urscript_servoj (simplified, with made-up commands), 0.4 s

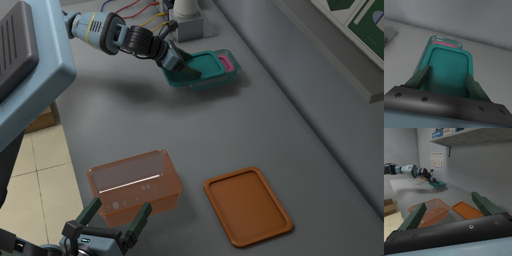R joints 56 29 5 140 -92 70 -28, 425 -138 1065, 40 91 -7, 88 -36 32, 110. L joints 60 83 -30 110 -137 56 56, 574 536 894, 74 26 -62, 33 -94 0, 85. Torso joints 330. Camera 558 -712 1842, 1 71 -70, 100 -1 0
right: servoj([0.9796, 0.5008, 0.0918, 2.4435, -1.6134, 1.2162, -0.4910])
right: rq_move(0)
left: servoj([1.0465, 1.4403, -0.5175, 1.9283, -2.3975, 0.9707, 0.9791])
left: rq_move(58)
set_torso([0.330])

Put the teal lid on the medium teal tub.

left: servoj([1.0617, 1.4118, -0.5171, 1.8985, -2.3968, 0.9766, 0.9475])
left: rq_move(46)
